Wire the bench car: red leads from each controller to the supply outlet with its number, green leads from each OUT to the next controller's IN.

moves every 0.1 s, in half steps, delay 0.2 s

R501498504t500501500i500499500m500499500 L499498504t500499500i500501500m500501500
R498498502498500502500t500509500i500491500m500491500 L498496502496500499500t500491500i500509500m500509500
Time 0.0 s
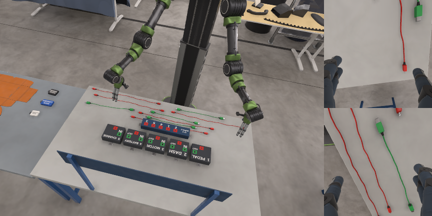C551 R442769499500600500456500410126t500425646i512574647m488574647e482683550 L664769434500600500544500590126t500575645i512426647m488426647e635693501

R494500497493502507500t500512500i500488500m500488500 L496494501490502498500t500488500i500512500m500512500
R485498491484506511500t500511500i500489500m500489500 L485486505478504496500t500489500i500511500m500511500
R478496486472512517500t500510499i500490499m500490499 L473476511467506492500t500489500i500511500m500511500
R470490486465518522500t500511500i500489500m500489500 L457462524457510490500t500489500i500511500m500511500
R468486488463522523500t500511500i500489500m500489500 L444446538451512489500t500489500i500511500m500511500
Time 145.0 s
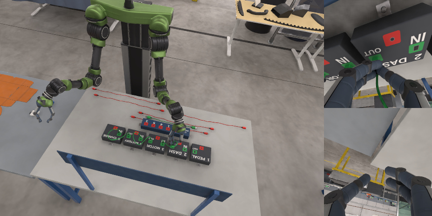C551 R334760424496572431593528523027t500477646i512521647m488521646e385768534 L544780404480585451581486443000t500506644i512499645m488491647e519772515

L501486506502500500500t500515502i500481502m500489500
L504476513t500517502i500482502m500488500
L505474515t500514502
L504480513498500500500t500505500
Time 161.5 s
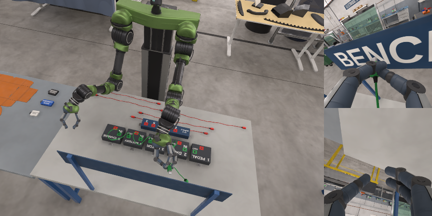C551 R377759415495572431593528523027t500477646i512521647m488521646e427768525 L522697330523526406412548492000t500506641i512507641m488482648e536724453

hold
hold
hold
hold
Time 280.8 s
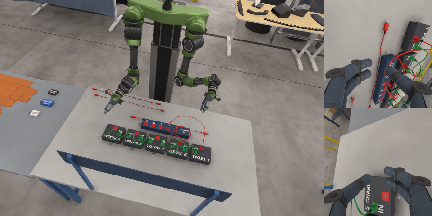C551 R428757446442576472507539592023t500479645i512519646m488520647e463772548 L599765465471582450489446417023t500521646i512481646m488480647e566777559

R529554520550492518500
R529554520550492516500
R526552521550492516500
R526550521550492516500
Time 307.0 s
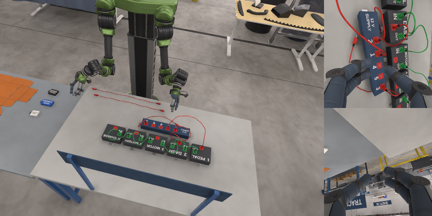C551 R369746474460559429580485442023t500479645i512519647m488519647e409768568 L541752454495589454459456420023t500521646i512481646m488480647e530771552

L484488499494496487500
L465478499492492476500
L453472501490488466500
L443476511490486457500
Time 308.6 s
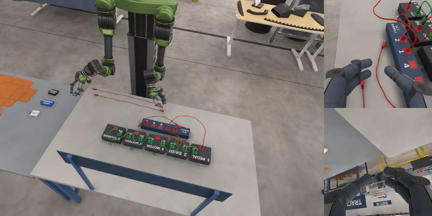C551 R369746474460559429580485442023t500479645i512519647m488519647e408768568 L523766475563572473457504410023t500521646i512481646m488480647e515776571

L495574548526496470500
L497564534516496479500
L498548520
L500530512
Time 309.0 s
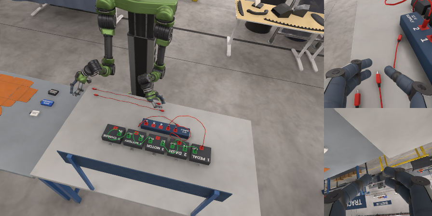C551 R369746474460559429580485442023t500479645i512519647m488519647e408768568 L522776483576564485462524411023t500521646i512481646m488480647e516777577

L501516506502500498500
hold
hold
hold
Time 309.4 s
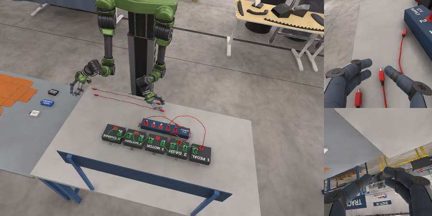C551 R369746474460559429580485443023t500479645i512519647m488519647e408768568 L522782485579560488464530411023t500521646i512481646m488480647e517777580

hold
L500516502500506502500
L502534502498510502500
L501552504498514502500
L503560505498516500500
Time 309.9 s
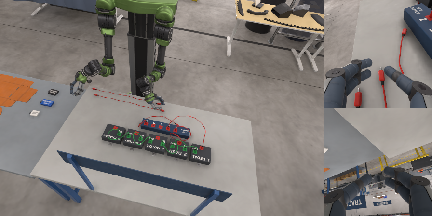C551 R369746474460559429580485443023t500479645i512519647m488519647e408768568 L522783485579560488463530412023t500521646i512481646m488480647e517777580

L501558504
L502550502t500496500i500504500m500504500
L502536502t500495500i500505500m500505500
L500522502t500495500m500505500
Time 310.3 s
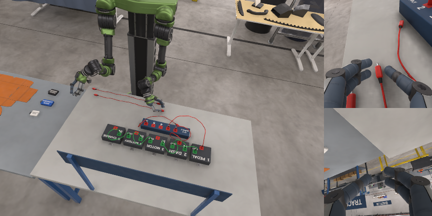C551 R369746474460559429580485443023t500479645i512519647m488519647e408768568 L523792485578560482457530415023t500520646i512481646m488481647e519777586

L500510502t500495500i500505500m500505500
L500504502t500495500i500505500m500505500
Lt500495500i500505500m500505500
Lt500499500i500505500m500501500
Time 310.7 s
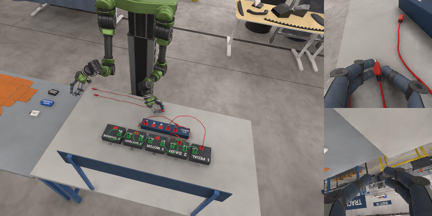C551 R369746474460559429580485443023t500479645i512519647m488519647e408768568 L523796485578560481457529415011t500514646i512486647m488486647e520777588

Li500505500
Li500505500m500500499
Lt500498499i500501500m500502499
Lt500488495i500506497m500510497
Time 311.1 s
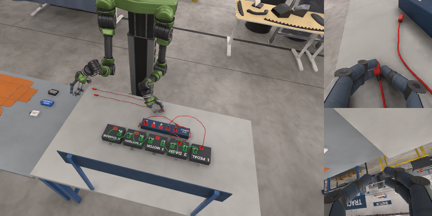C551 R369746474460559429580485443023t500479645i512519647m488519647e408768568 L523796485578560481456529415007t500513646i512492647m488487647e520777588

Lt500479490i500513493m500518493
Lt500474485i500518490m500523489
Lt500477487i500514492m500525488
Lt500482490i500509495m500525488
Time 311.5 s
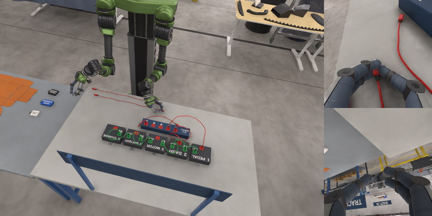C551 R369746474460559429580485443023t500479645i512519647m488519647e408768568 L523796485578560481456529415000t500508644i512499644m488486647e520777588

L502498502t500489495i500504498m500521491
L500486502t500494498i500499500m500516493
L500470500500500502500
L496446491498502508500
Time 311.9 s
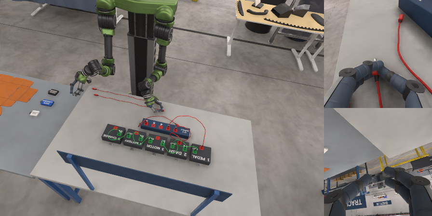C551 R369746474460559429580485443023t500479645i512519647m488519647e408768568 L523796485578560481456529415000t500508643i512501642m488486647e520777588

L489426482497502518500
L482428466494502529500
L474438454492504539500
L470454443491506547500
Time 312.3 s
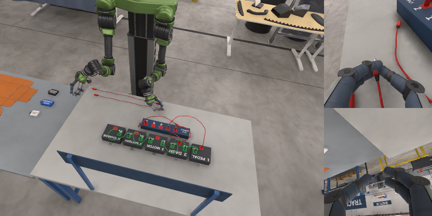C551 R369746474460559429580485443023t500479645i512519647m488519647e408768568 L522788484574564480454527415000t500509644i512500643m488486647e519777586

L467464439492506551500
L466468434494508554500
L467468430496508554500
L467468428498510555500
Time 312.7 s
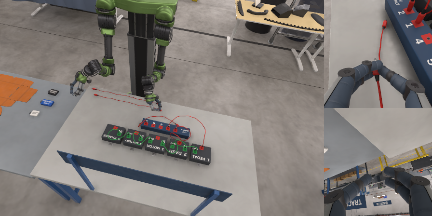C551 R369746474460559429580485443023t500479645i512519647m488519647e408768568 L517782476559577476449514415000t500509644i512500643m488486647e516777578

L469470427500510553500
L474470426502512553500
L476470426506512552500
L481470427510514553500
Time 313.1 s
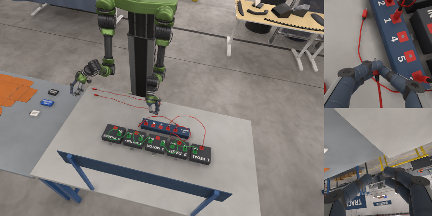C551 R369746474460559429580485443023t500479645i512519647m488519647e408768568 L511778464531591473443495418000t500509644i512500643m488486647e515776566

L485472428514514552500
L493474431519514549500t500492497i500502500m500517493
L498478436521516547500t500493497i500501500
L505480444526516546500
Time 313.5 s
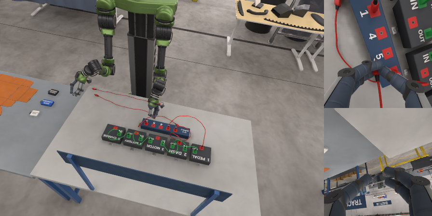C551 R369746474460559429580485443023t500479645i512519647m488519647e408768568 L507774452503597477440484421000t500509644i512500643m488486647e517772552

L509482453528516544500
L514484460530516543500
L517486467533514539500
L519486473536514537500
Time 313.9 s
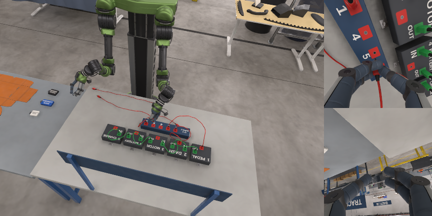C551 R369746474460559429580485443023t500479645i512519647m488519647e408768568 L507772444479597491438480424000t500509644i512500643m488486647e522765538

L520488479536514537500
L523492486538514536500
L522500492536514535500
L521520496531510528500
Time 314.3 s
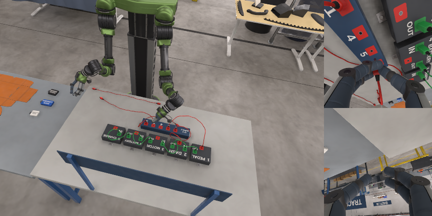C551 R369746474460559429580485443023t500479645i512519647m488519647e408768568 L510770440460591511437481425000t500509644i512500643m488486647e528757526

L516540501524508523500
L510548502516504513500
L504544503
hold
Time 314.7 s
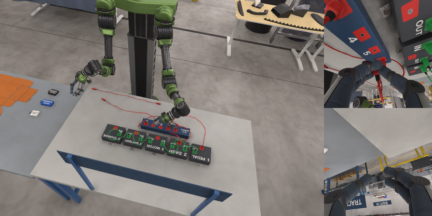C551 R369746474460559429580485443023t500479645i512519647m488519647e408768568 L513773439448580528435484426000t500509644i512500643m488486647e534750519

L499514504
hold
hold
hold
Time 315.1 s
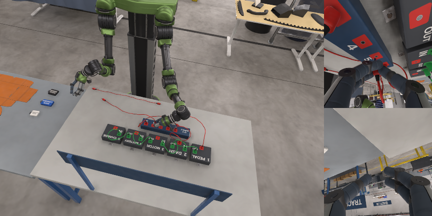C551 R369746474460559429580485443023t500479645i512519647m488519647e408768568 L513778439446579531435484426000t500509644i512500643m488486647e534749519

hold
L491504504500500508500t500493498
L482510507499500516500
L484514507
L489516506
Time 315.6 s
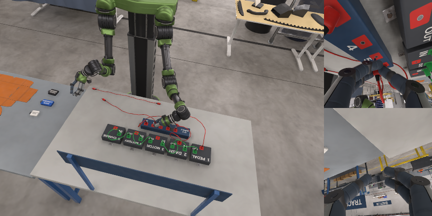C551 R369746474460559429580485443023t500479645i512519647m488519647e408768568 L513778439446578531435484426000t500509645i512500643m488486647e534749519

L495514503
L497512504500500502500
L497508504
hold
